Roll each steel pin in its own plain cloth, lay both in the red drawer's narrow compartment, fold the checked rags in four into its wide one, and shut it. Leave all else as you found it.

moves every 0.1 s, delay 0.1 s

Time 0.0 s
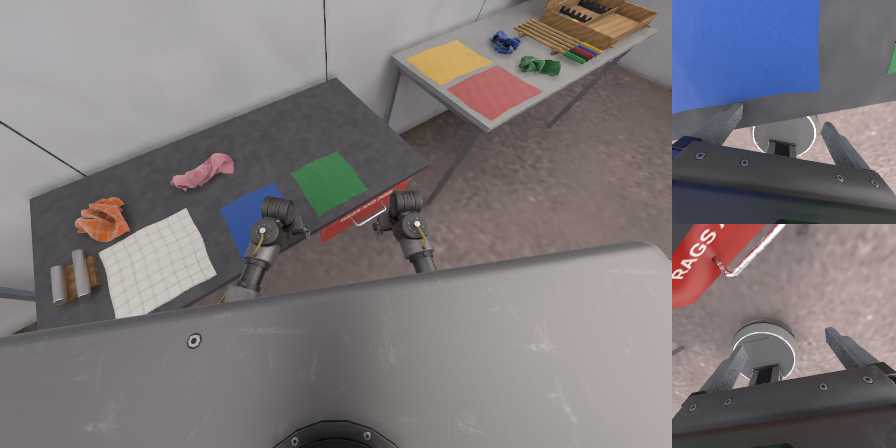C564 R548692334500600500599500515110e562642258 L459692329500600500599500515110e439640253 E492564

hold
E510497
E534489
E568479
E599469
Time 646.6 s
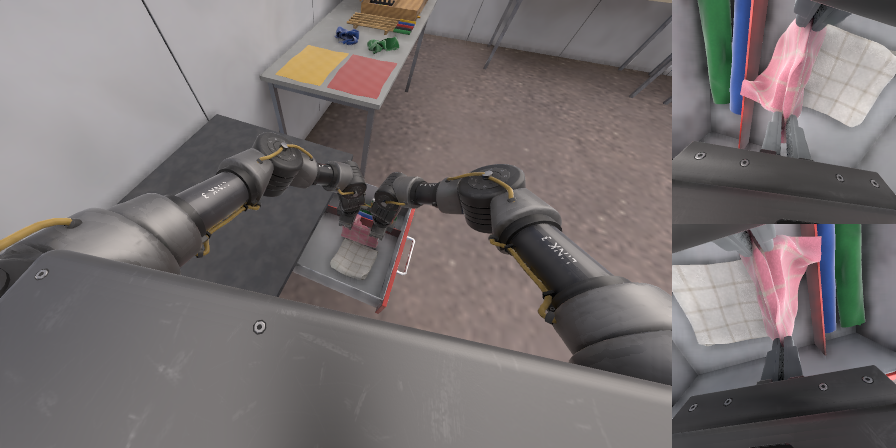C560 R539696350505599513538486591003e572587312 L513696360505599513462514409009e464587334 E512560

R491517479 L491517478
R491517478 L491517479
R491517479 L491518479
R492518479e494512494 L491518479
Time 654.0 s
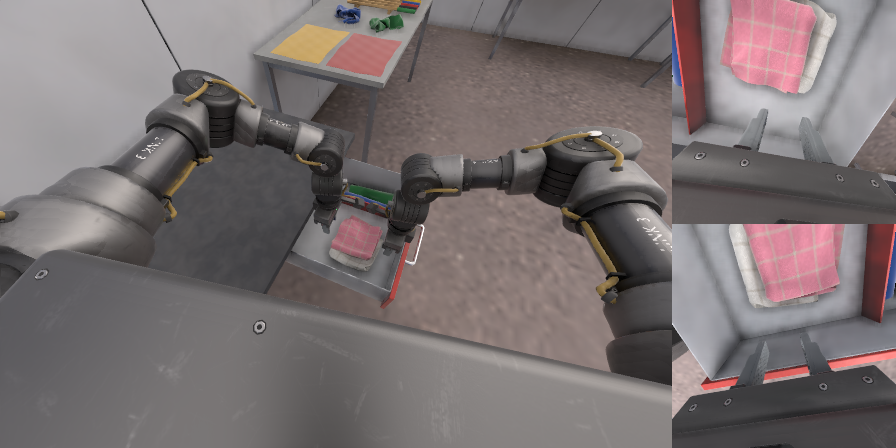C560 R540660323500600501538500592045e594565313 L494660342500600500462500408045e441562346 E512560

hold
hold
hold
L506503508504506503494
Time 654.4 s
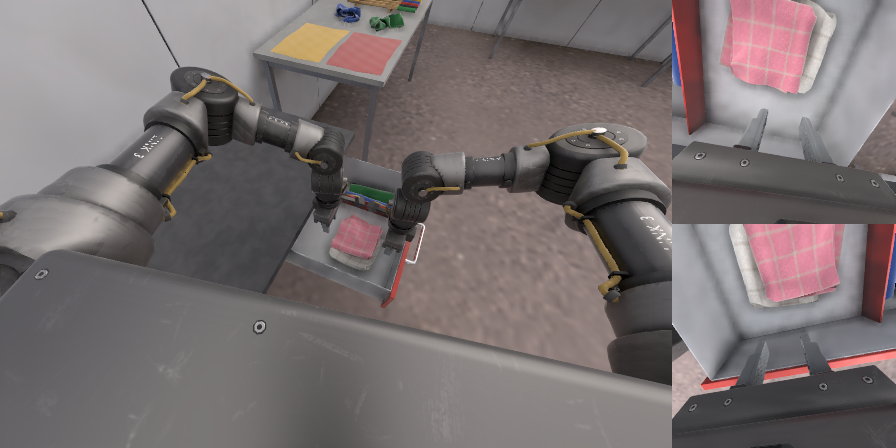C560 R540660323500600501538499592045e594565314 L494660342500600500462500408045e441562346 E512560

L512506515508512505488
L516508520510516507500
L515509520511516507494
L514511520511516507500
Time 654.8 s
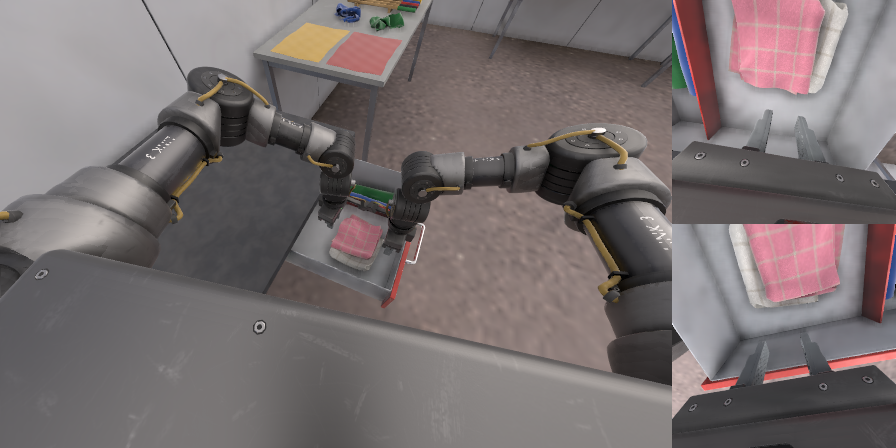C560 R540660323500600501538500592045e594565313 L498662347494599510448505415027e452562345 E512560

R499500500 L512513519511516507494
L510514519510516507500
L509514518510516507493
L508517517509515508500
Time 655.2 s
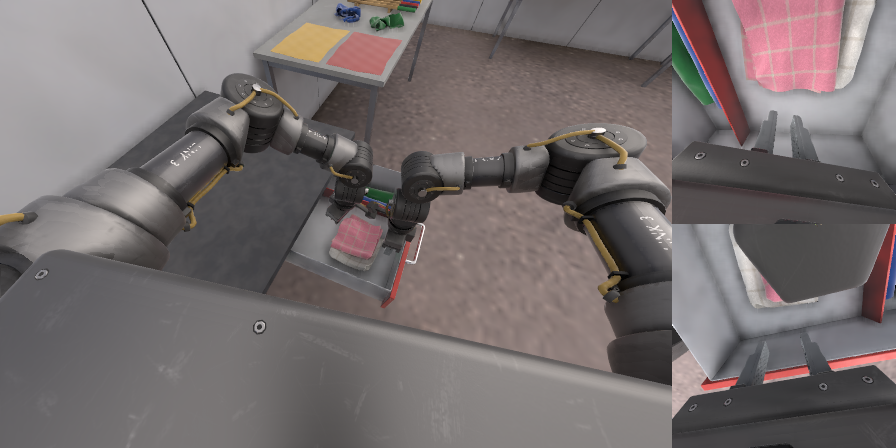C560 R540660323500600501538500592045e594565313 L503667355489596525430510429014e463565342 E512560

L507520516508513508495
L507523517508512508500
L506524516507512508493e519526486
L505524514507512508500e515530485
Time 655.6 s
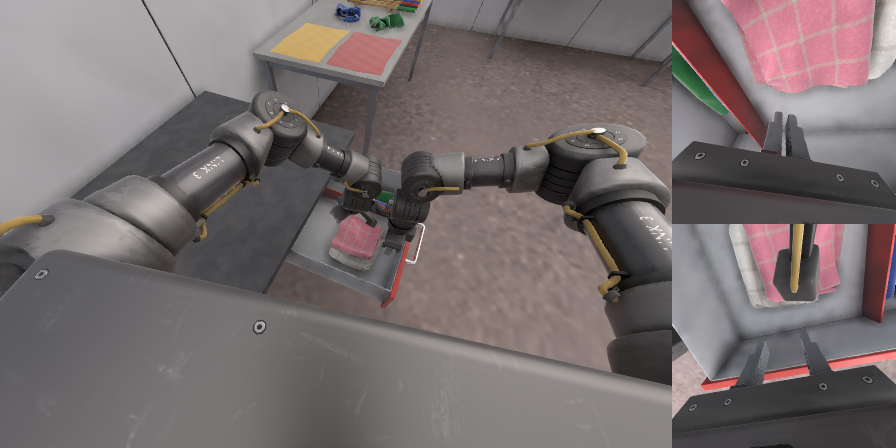C560 R540660323500600501538500592045e594565313 L506675362484591537418508444000e473572337 E512560

L503524511507511508500e510531485
L502522507505507505500e506528487
L502521504e500526490
L501519503e497523492
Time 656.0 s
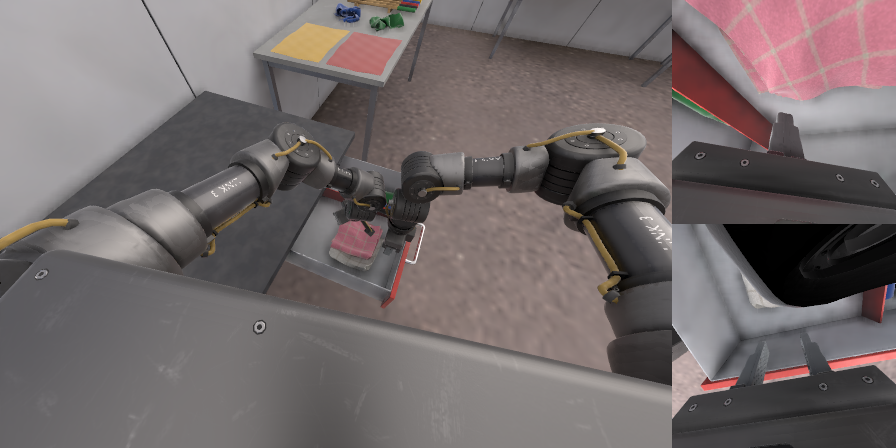C560 R540660323500600501538500592045e594565313 L507684366481587546411504455000e475583332 E512560

L500518502e496521492
L500511501
hold
hold
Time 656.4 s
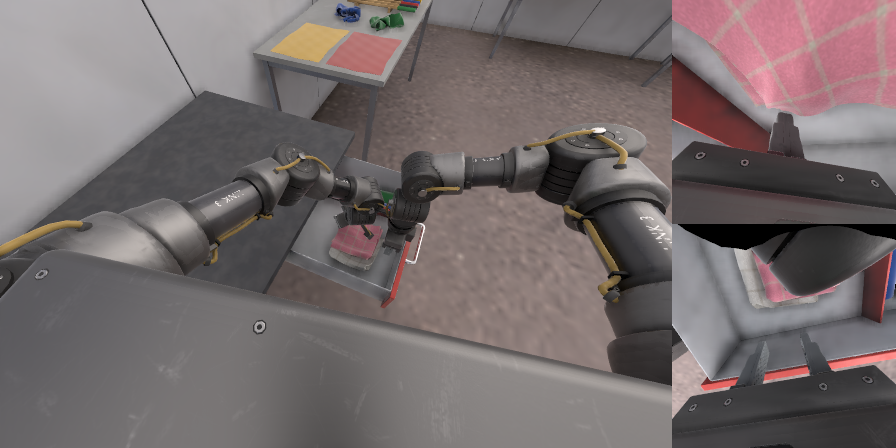C560 R540660323500600501538500592045e594565313 L507690366481587546411505455000e475588329 E512560

hold
L500505500
L500509499e499510495
L500510498e498512495
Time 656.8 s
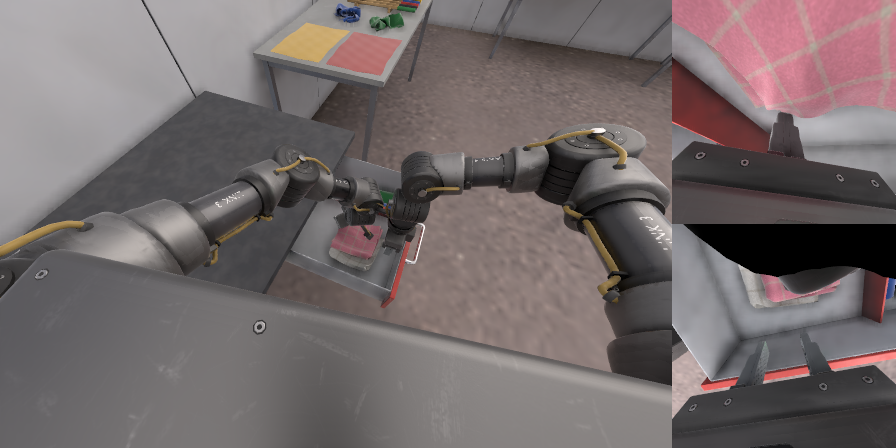C560 R540660323500600501538500592045e594565313 L507691366481587546411505455000e475590329 E512560

L500507499e497509497
L500505500e499506498
L500504500
L500505500
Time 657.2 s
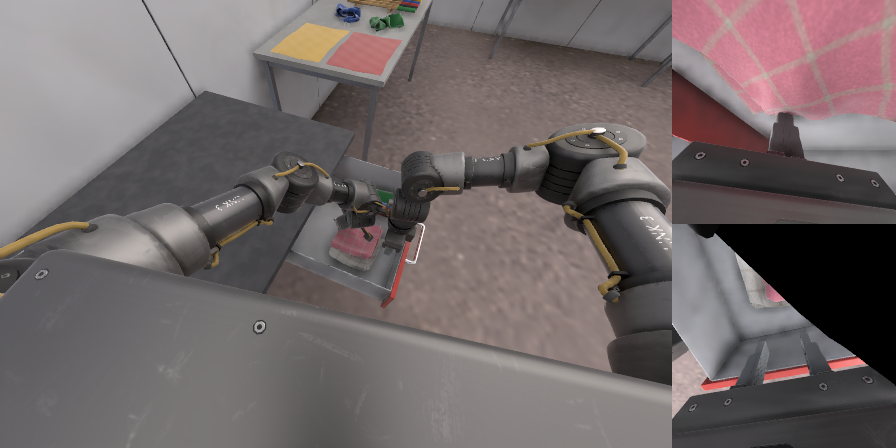C560 R540660323500600501538499592045e594565314 L508693366481586547411505455000e474592328 E512560

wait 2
L500503501
L500502502
L501502504
L502502505
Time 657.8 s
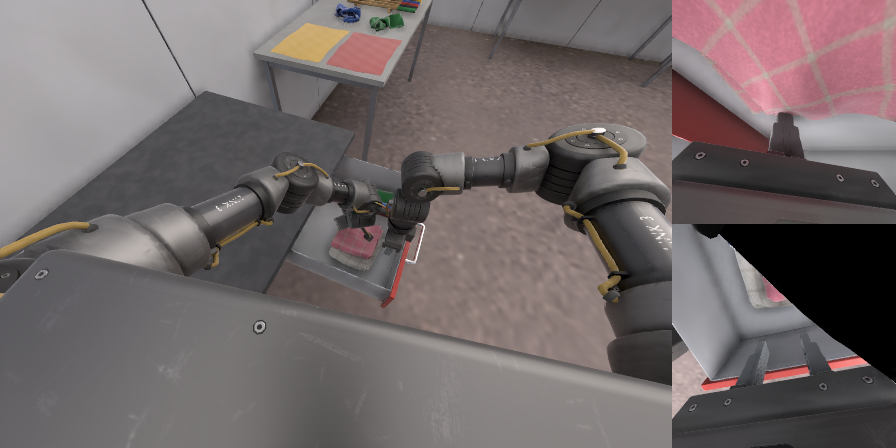C560 R540660323500600501538499592045e594565314 L508693367481587547411505455000e474592328 E512560

L502502505
L502502504
L502502505
L502502505
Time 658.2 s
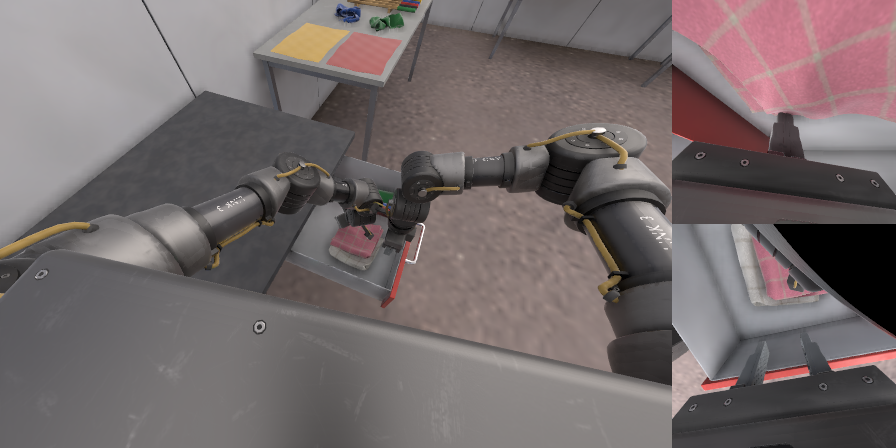C560 R540660323500600501538499592045e594565314 L508693368481587546411505455000e475592327 E512560

hold
hold
hold
L500500500
R501499500 L500498500
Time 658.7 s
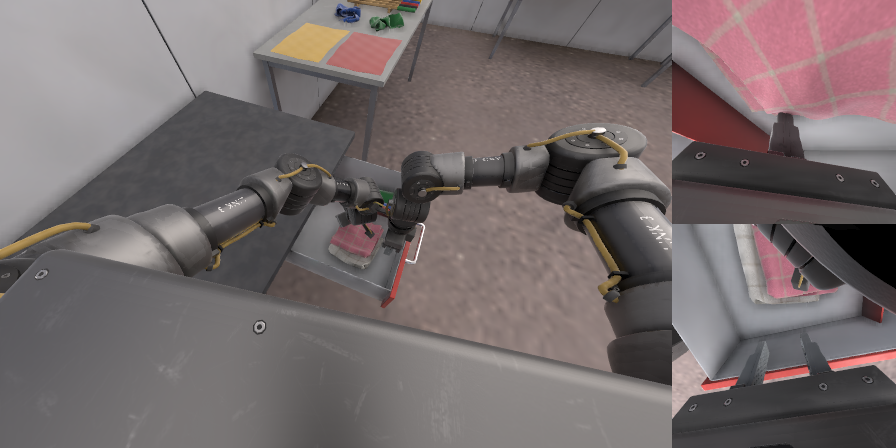C560 R540660323500600501538499592045e594565314 L509693369481587546411505455000e476592327 E512560

R501498500 L500494499
R502496499 L500490498500500500514
R504492498 L498483495500499500507
R506487496 L497478491499498499510
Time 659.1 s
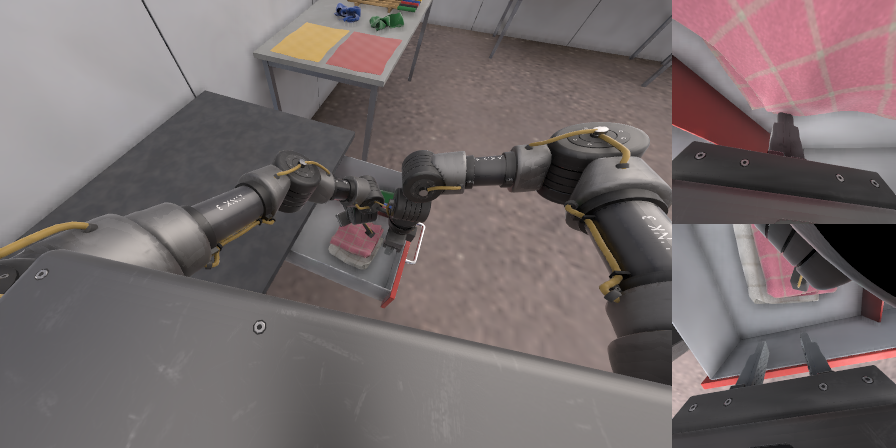C560 R541658322500600501538499592045e595563313 L509689368481587546411505455013e474590329 E512560

R507482495e508479500 L496472488499498498500
R509479493e508473500 L495469485499497498504
R509477494e510472499 L495467485497494496500
R510477493e511478497 L494467484494491494506e486473516
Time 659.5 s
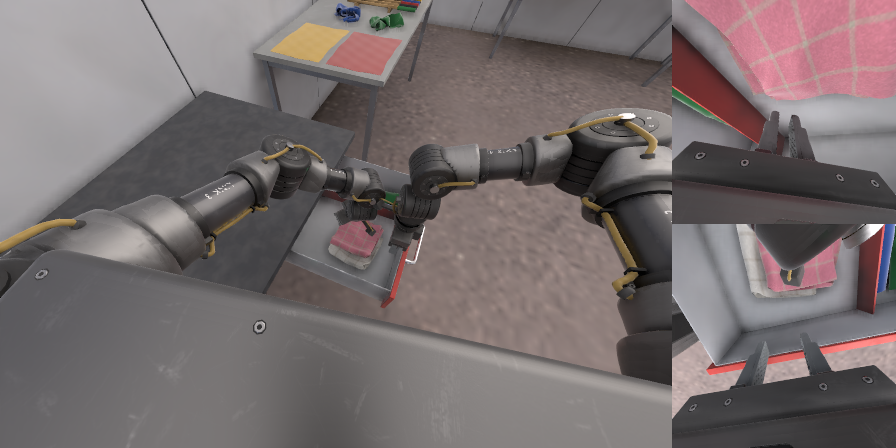C560 R544652321500600501538499592045e598555313 L507679364482588545413507452017e468583335 E512560

R510478493e511481496 L494466485492489492500e486464518
R510478493 L493465485492488492507e487458517
R509479494 L493466484492487492500e486458515
R508480495e508479496 L492466483492487492503e485457513
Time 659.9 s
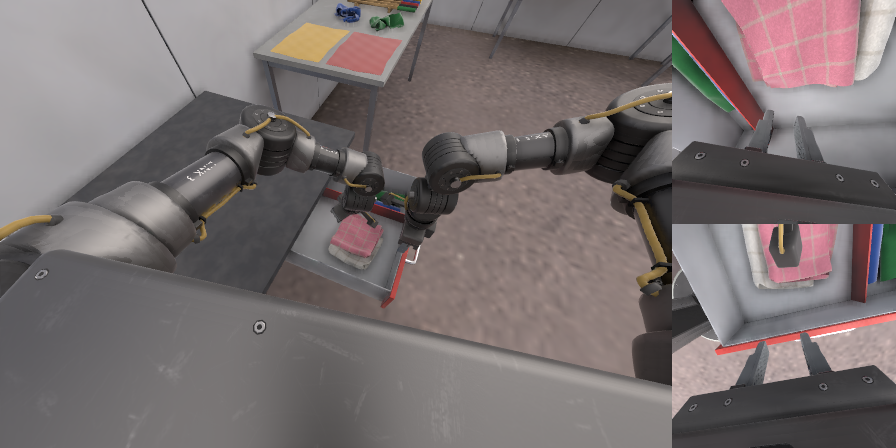C560 R548643318500600501538499592045e603548311 L505666358486593534421511439030e463569341 E512560

R507482494e507479496 L491466483491488493500e485455511
R507483495 L489465483491488494503e483457509
R507485495 L487466482491488495500e481464507
R506485496 L485466482492488495500
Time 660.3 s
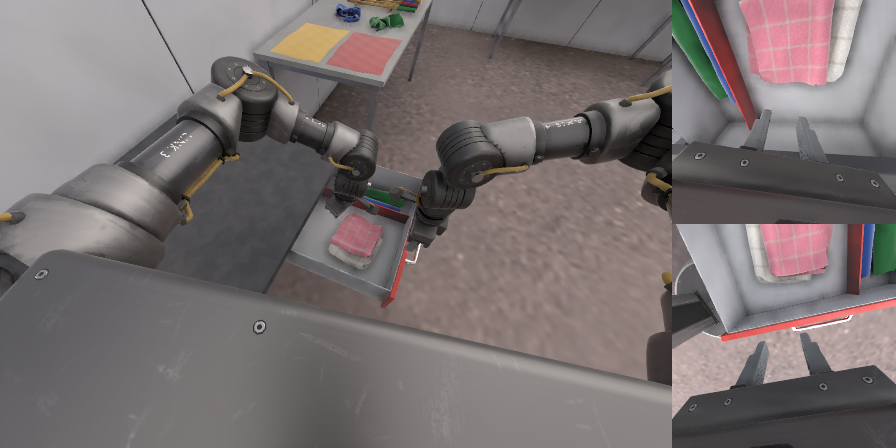C560 R551636316500600501538499592045e606541310 L501653351491597522433511426036e456553345 E512560

R506486496 L483467482492488495500
R505486496 L481467482492488495505e471467503
R505487496 L479467482491488495500e469464501
R505488497 L478466482492488496503e466470500
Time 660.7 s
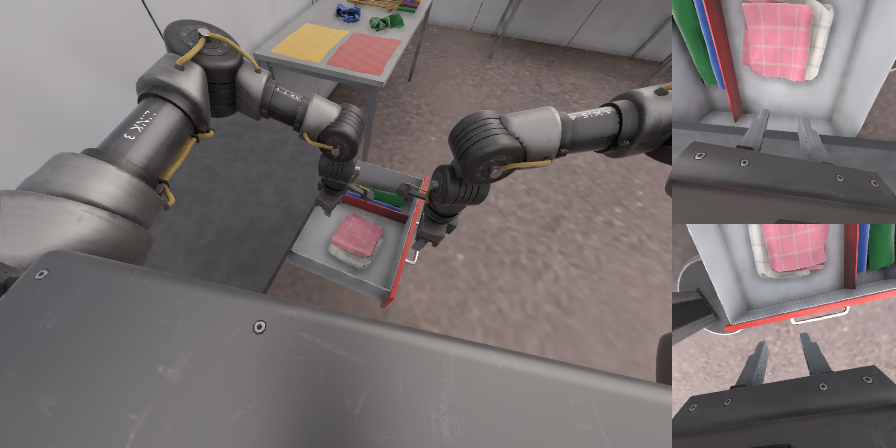C560 R553630314500600501538499592045e608536308 L495640345495599512446507416041e445541346 E512560

R505490497e504488496 L477466482491488495500e459478499
R504491498e504485496 L478469483492488496500
R502495498 L484480488494492497500
L493491494
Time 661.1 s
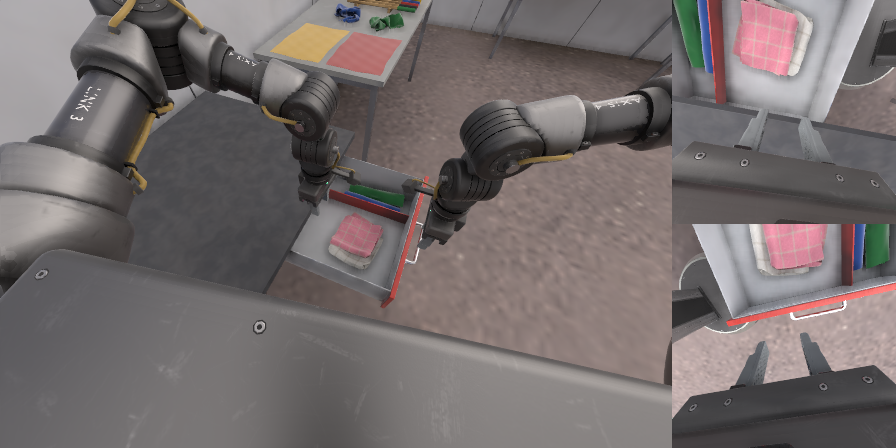C560 R555627313500600501538499592045e609532306 L486627338500600501460501408044e431533346 E512560

hold
hold
hold
hold
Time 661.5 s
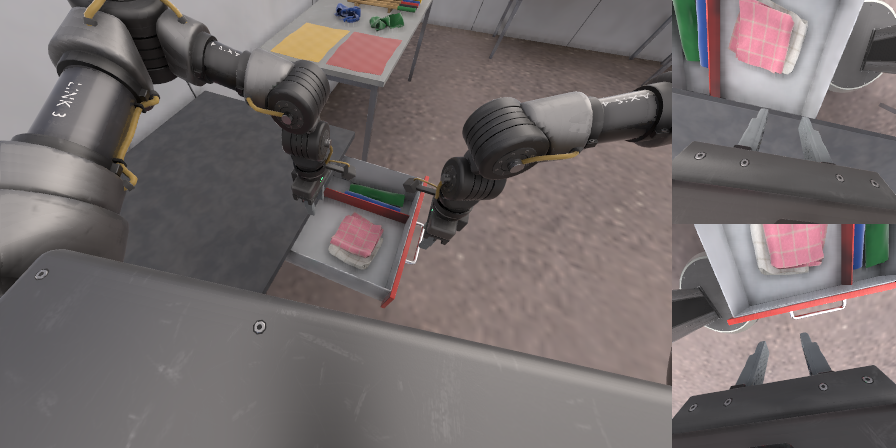C560 R555627313500600501538500592045e609532306 L485626337500600500462500408044e430533346 E512560

hold
L499500500
hold
hold
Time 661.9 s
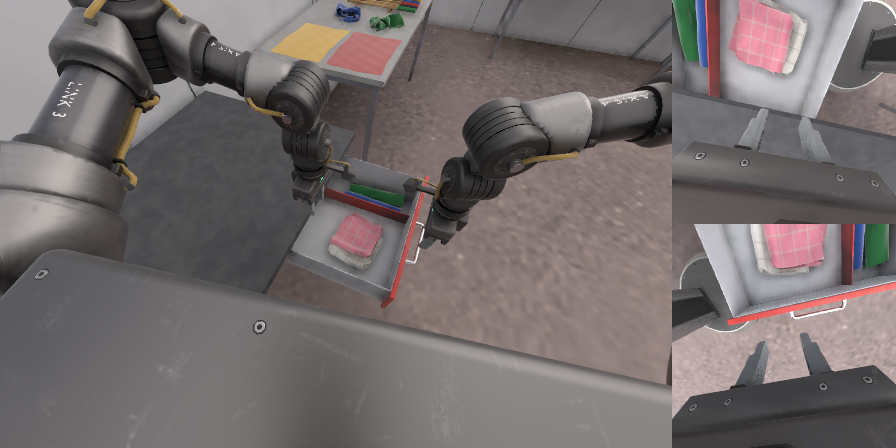C560 R555626313500600501538500592045e609532306 L485626337500600500462500408044e430533346 E512560

B497500499
B490500496
R500499499 B479500491
B467500486
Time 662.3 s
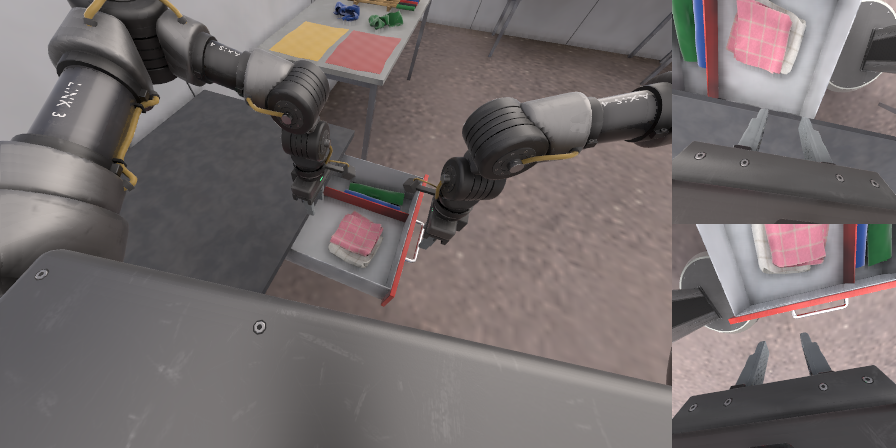C560 R555627313500600500538500592045e609532305 L485627337500600499462499408044e430533344 E512560

B457501481
B448501477
R500499498 B441501475
L500500499 B436502474
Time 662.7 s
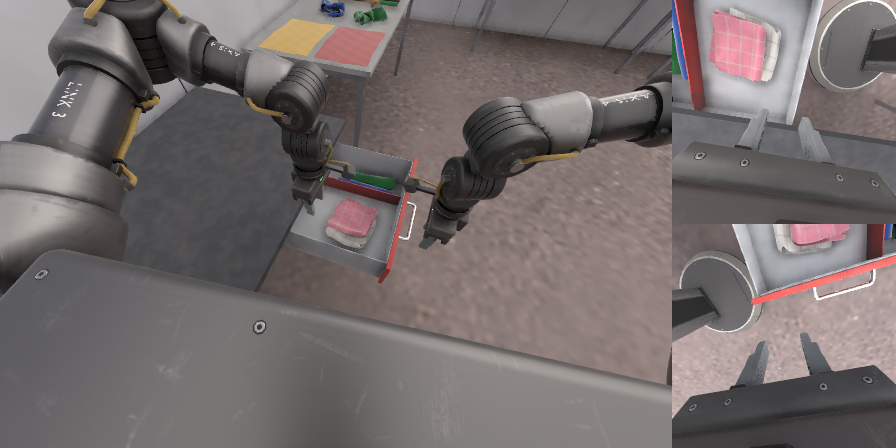C560 R555626313500600500538500592045e609532306 L485626337500600500462500408044e430533346 E512560

B433502471
B432502472
B433502473
B435502473
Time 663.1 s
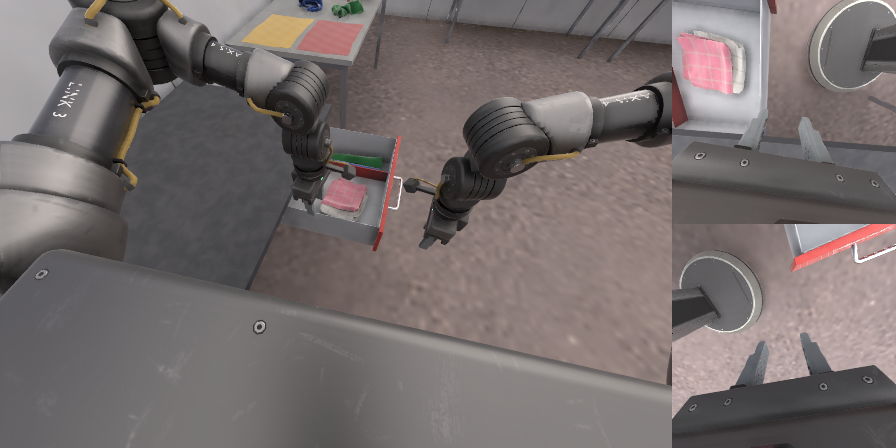C560 R555626313500600501538499592045e609532307 L485626338500600500462500408044e430533346 E512560

B441501477
B448501480
B457501482
B466501485
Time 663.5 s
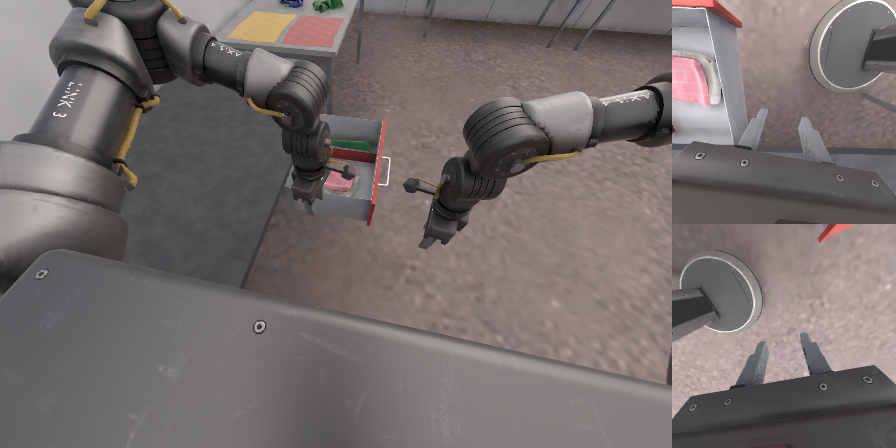C560 R555626313500600501538499592045e610532307 L485626338500600500461500408044e430533346 E512560

B477500491
B488500496
L499501502 B497500501
B501500506
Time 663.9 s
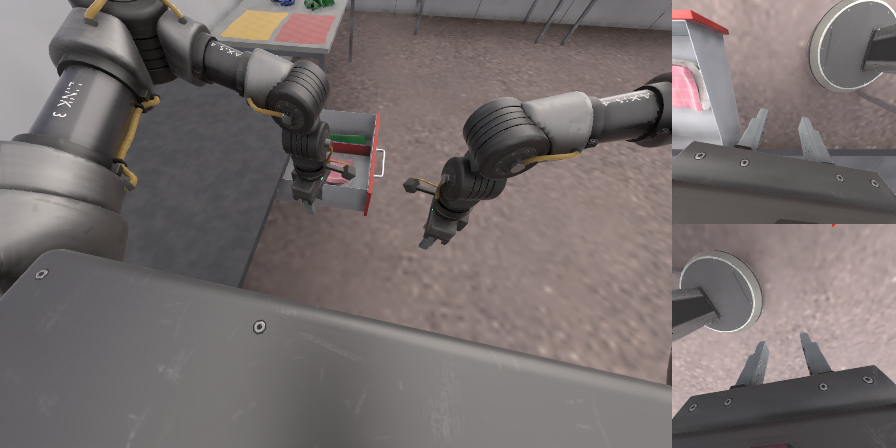C560 R555626313500600501538499592045e609532307 L485626338500600500461500408044e430533346 E512560

B502500513
B503500521
R499499499 B504500528
L498500500 B504500534
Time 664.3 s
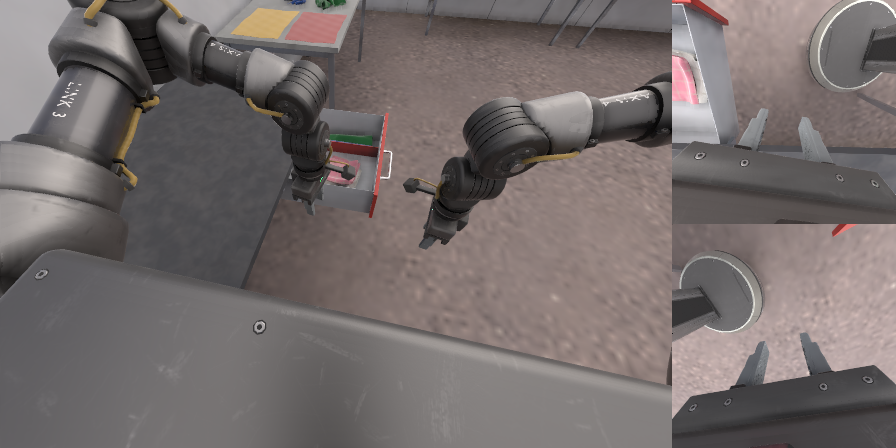C560 R555626313500600501538499592045e609532307 L485626338500600500462500408044e430533346 E512560

B504500540
R499500501 B505500547
B506500553
B506501558
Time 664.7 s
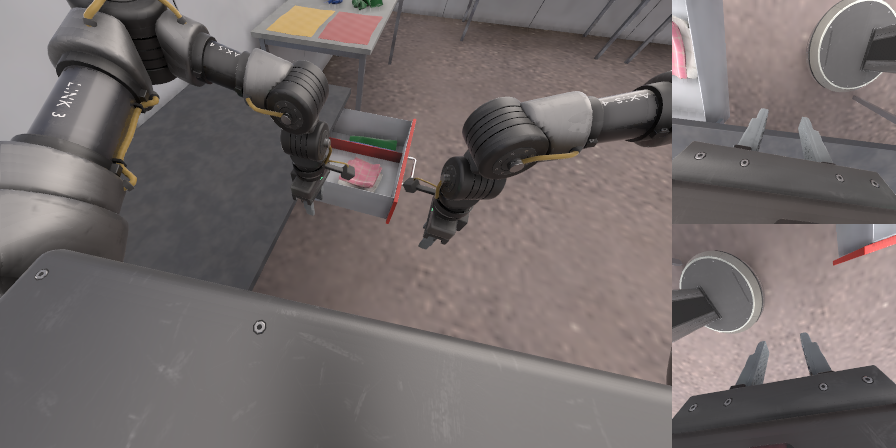C560 R554626313500600501538500592045e609532307 L485626337500600500462500408044e429533346 E512560

R499500500 L499500500 B506501563
B507501567
B508501571
B508501575
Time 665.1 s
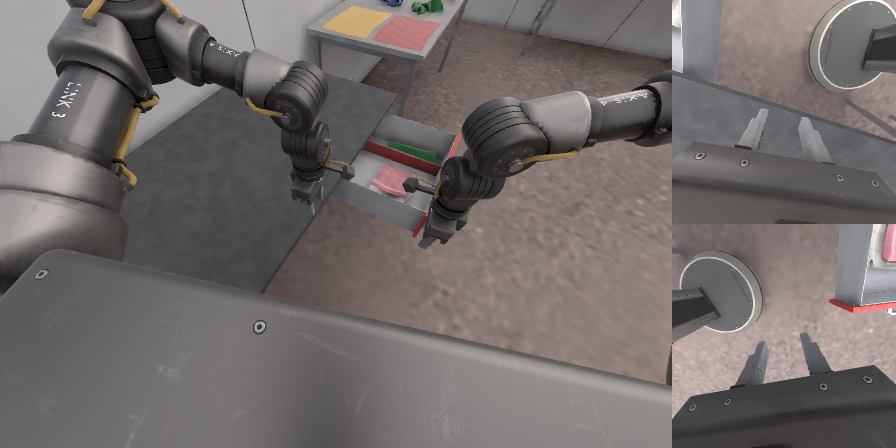C560 R554626313500600501538500592045e611532303 L485626337500600500462500408044e433533347 E512560

L499500500 B508501578
B509501581
B509501584
B509501586
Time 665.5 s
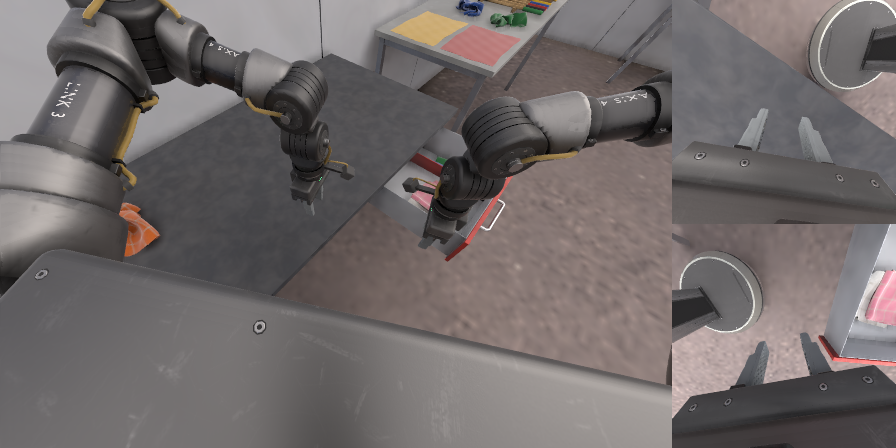C560 R554626313500600501538500592045e609532307 L485626337500600500462500408044e429533346 E512560

R499500500 B509501586
B509501587
B509501588
B509501587
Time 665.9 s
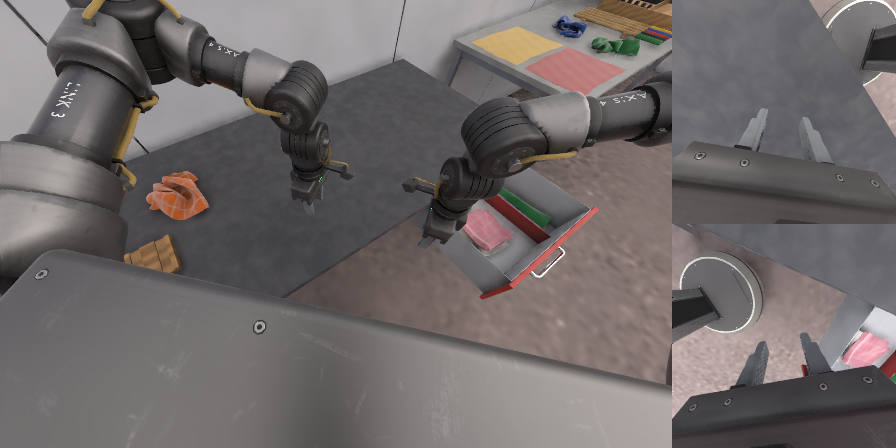C560 R554626313500600500538500592045e609532307 L485626337500600500462500408044e429533346 E512560

B509501586
B509501584
B509501582
B508501580
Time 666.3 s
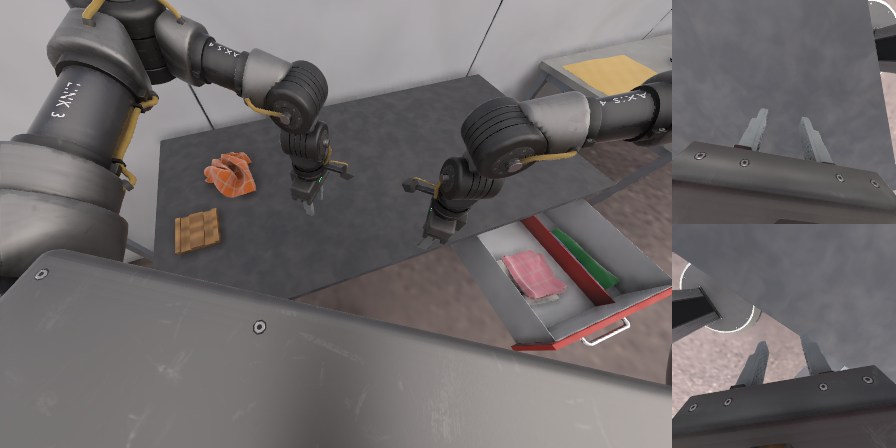C560 R554626313500600500538500592045e609532307 L485626337500600500461500408044e429533346 E512560

B508501577
B507501573
B507501570
B507501564
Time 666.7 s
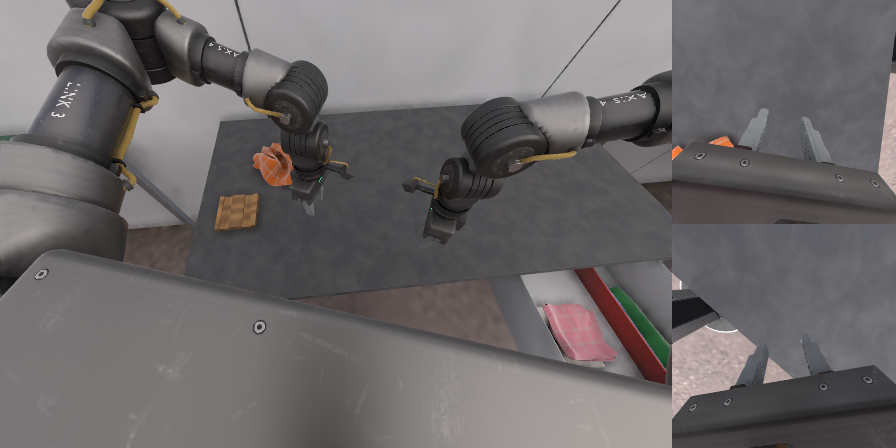C560 R554626313500600500538500592045e609532306 L485626337500600500462500408044e430533346 E512560

B506501559
R501500499 B505501554
B505501549
L501499499 B505501543
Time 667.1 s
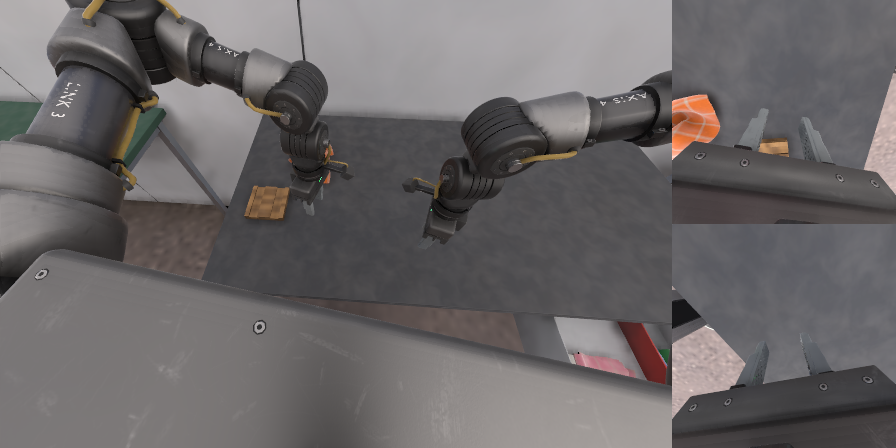C560 R554626313500600500538500592045e609532307 L485626337500600500461500408044e429533346 E512560

B504501536
R501500500 B503501530
B502501524
B501501517
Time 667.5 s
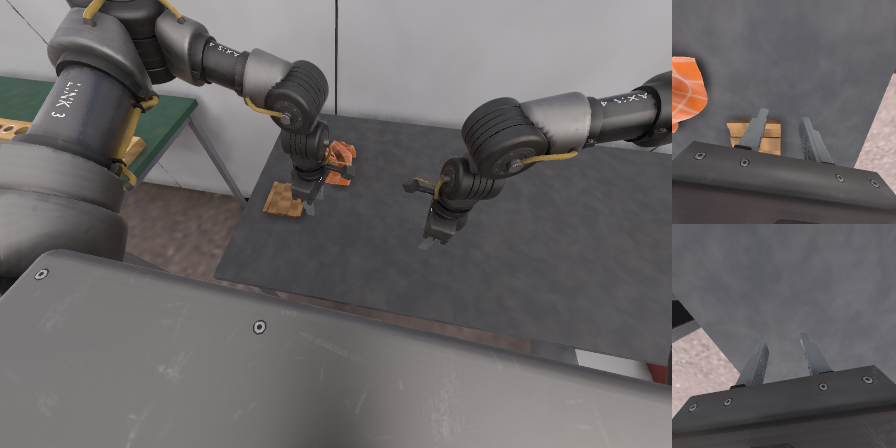C560 R555626313500600500538500592045e609532306 L485626337500600500462500408044e430533345 E512560

R501499499 L501500499 B501501511
hold
R501500500
hold
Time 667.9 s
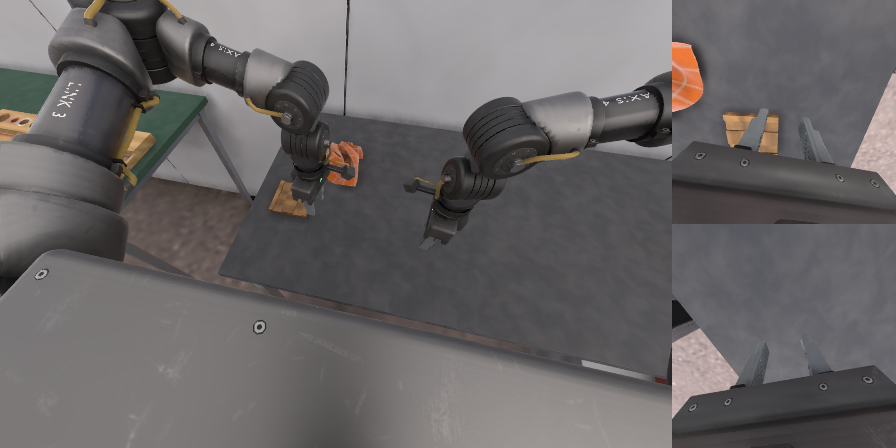C560 R555626313500600501538500592045e609532306 L485626337500600500461500408044e430533346 E512560

hold
hold
hold
R490500514500499500500 L495499515501503500500 B500500500
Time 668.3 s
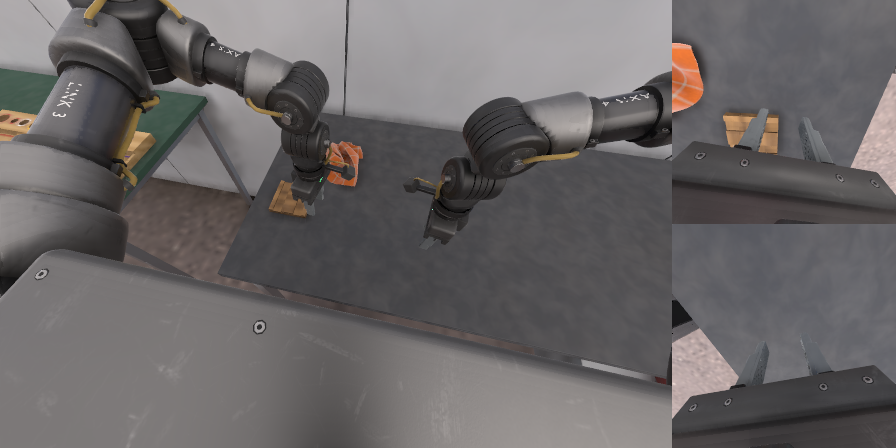C560 R555626313500600501538500592045e609532306 L485626337500600500462500408044e430533346 E512560

R480501529500498500497 L490498530502506500500
R474502538500497500500 L487497540503507500500
R473502539500497500500 L487498541503507499500
R475501538501497500500 L489498540503507499500
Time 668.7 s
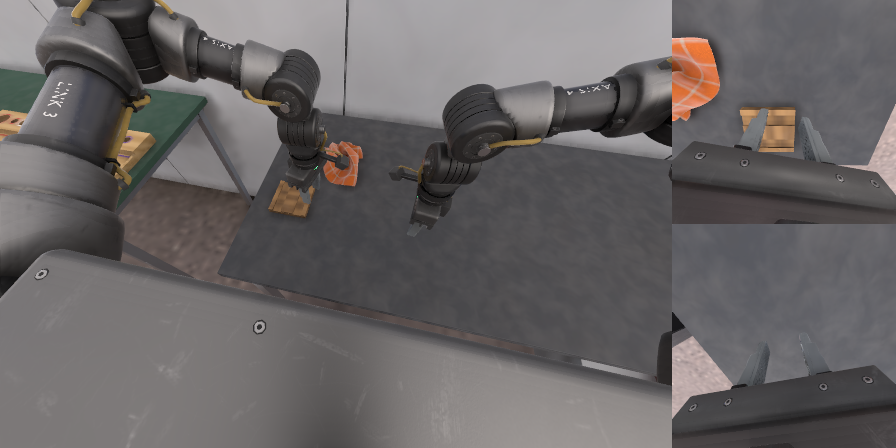C560 R547627325500600500535500594042e600533311 L481626350501600503454503411044e425533345 E512560

R477502536501497500500 L491498540503507500500
R478502536501497500500 L493498540503508500500
R478503536 L494499540503508500500e503498500
R478503537501497500497 L495500540503507500500e505497500
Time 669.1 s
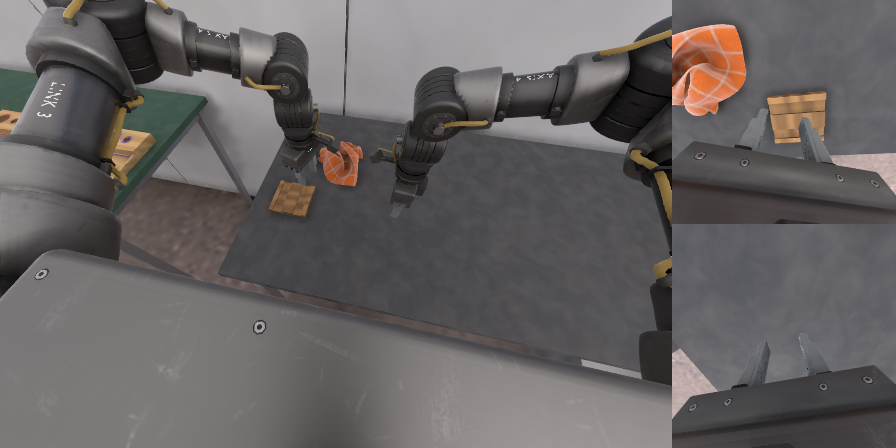C560 R537628340500600500532500595042e588535316 L478625366501600506445506417044e423533345 E512560

R479503536501497500500 L497500539503507500500e509499501
R480503536501497500500 L499500539504508500500e509500501
R481503536502497500500 L500501539505509500500
R481504535503497500500 L500502540505510500500
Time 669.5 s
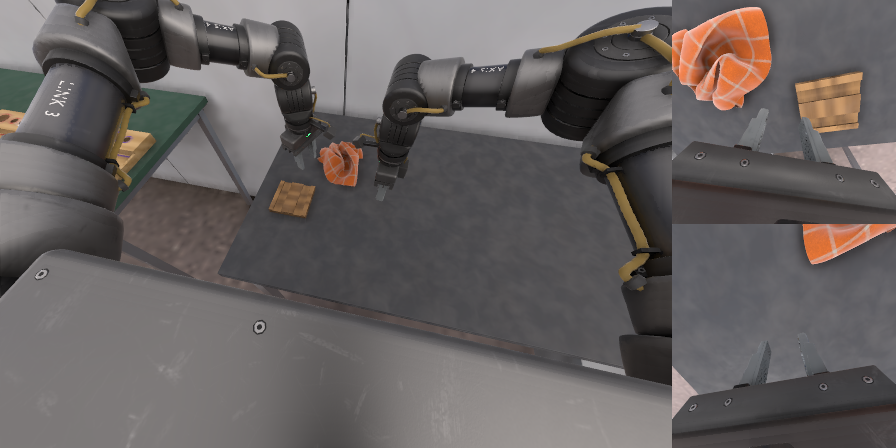C560 R530629354500600501528499596039e574536319 L477625381502599510436509423044e427532345 E512560

R481504535503497501500 L500502541505510500500
R483504535502497501500 L501503541505509500500
R484505535502497500497 L503503540506509501500
R484505534503497500500 L505504540506509501500
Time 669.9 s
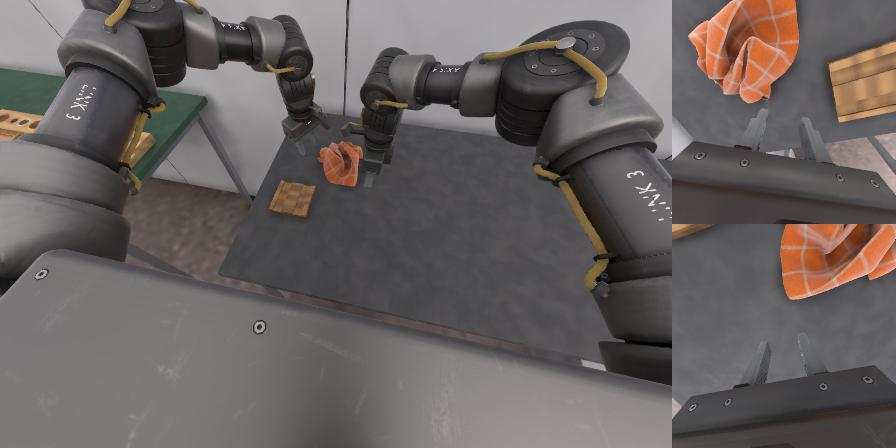C560 R523631368499600503524497597036e559540319 L478626397504599516427513433044e434535346 E512560

R485505532503497500500 L505504538505509501500
R490503522 L503503526504506500500
hold
hold
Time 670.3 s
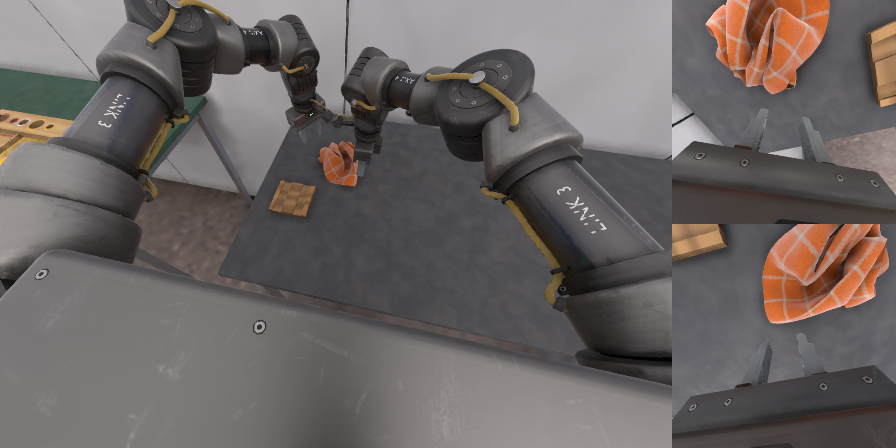C560 R519632376499600505521495598036e545546318 L479628408505598520421516440044e441539346 E512560

hold
hold
hold
hold
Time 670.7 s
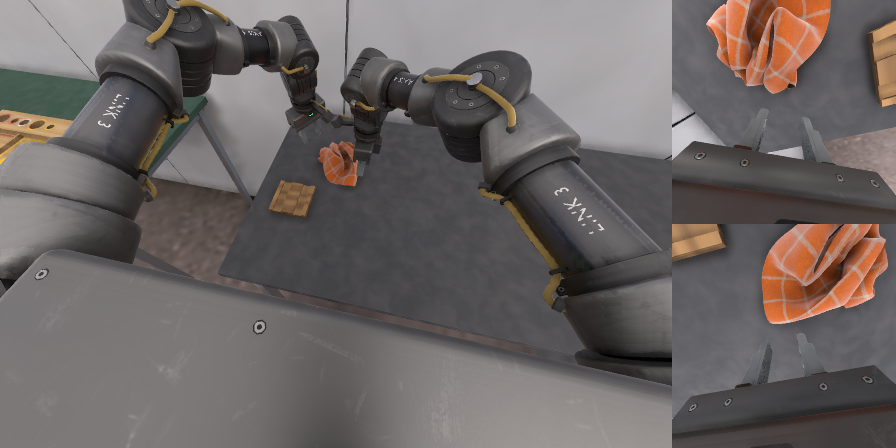C560 R519632376499600506521495598036e546546318 L479628408505598520421516440044e441538347 E512560

L501501500
R501500500
hold
hold
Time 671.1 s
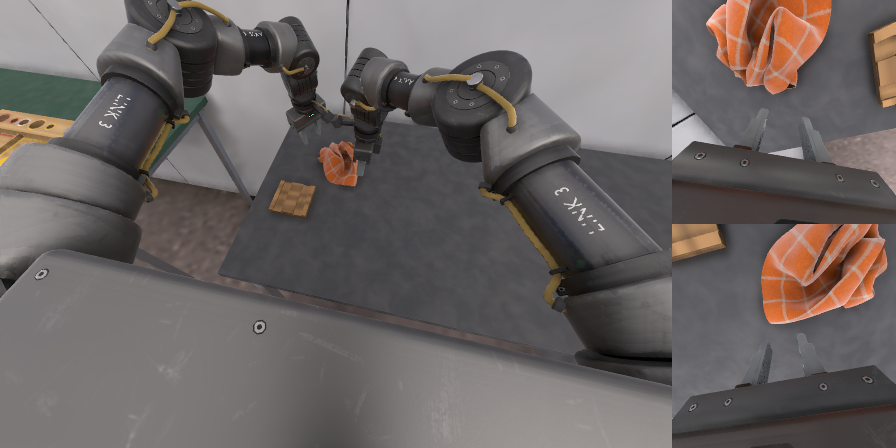C560 R519632377499600506521495598036e546546318 L479628408505598520422516440044e441539347 E512560

hold
R499501500501492499500 L501501500500503500500
R499502500502484499503 L503502500501507499503
R499503501503479498500 L504504500501509499500
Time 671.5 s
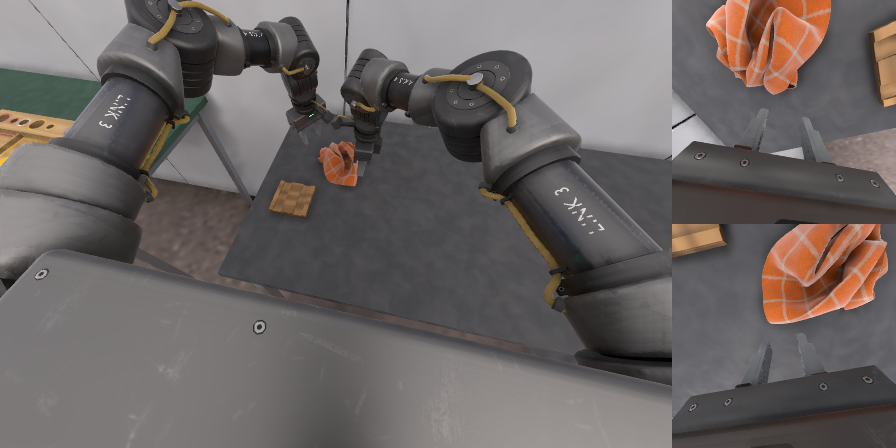C560 R519633377499600507511493599036e546545318 L480628408506598521419517443044e441539347 E512560

R500504501503479498500 L503504500501509498504
R498504500503478498500 L503504500501509498500
R499504500503479498500 L503503500501509498500
R498504500503479498500e508500502 L504503500501509499500
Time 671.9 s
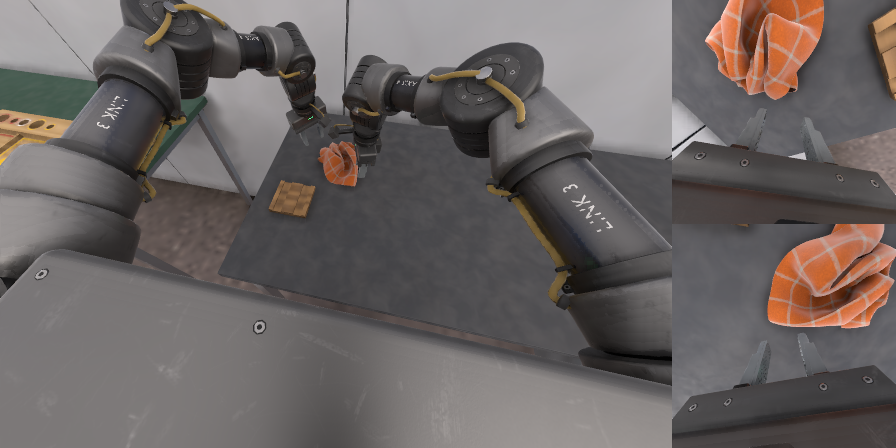C560 R518634377500599511483490598039e549543319 L481630408510597521413519454048e439540347 E512560

R499504501503479499500e509504502 L505503499501509499503e498500500
R499504501503479499503e509502502 L505504499501509499500
R499503501503479498500e507499502 L505503500501509498500
R498504499503479498500e509502502 L503505499501509498500
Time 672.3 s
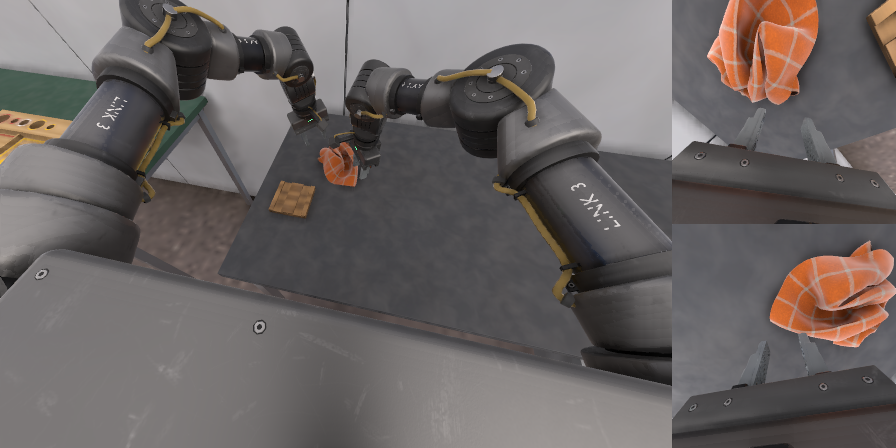C560 R518636377498599514456486589042e551544319 L483632408514597521409521465051e438540347 E512560

R498504500503480498500e509504502 L503504500502509499503
R499504501503480498500e508500502 L503503500502509499500
R499504501503479498500e506500501 L504503500501509499500
R499503500503479498503 L504503499501509498500
